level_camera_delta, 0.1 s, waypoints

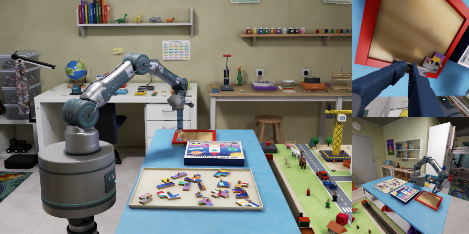R 18 612 2236, 0 95 -31, 1 -31 -95, 10. Base. Camera 1475, 0 24 97, 100 1 0

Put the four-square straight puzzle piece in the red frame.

R503510502501497499499 B500499500
